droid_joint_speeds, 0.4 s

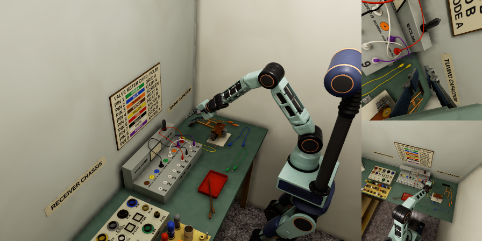R joints -14 33 -19 107 -51 -9 -34, 704 -20 205, 72 -3 -70, 70 1 72, 23. Torso joints 380. Base. Camera -104 1265 1226, 47 -68 -56, -83 -56 0

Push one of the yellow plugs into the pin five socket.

[-0.09, 0.20, -0.22, -0.07, -0.19, -0.20, -0.45, 0.83, 0.000, 0.000, 0.000, 0.000]
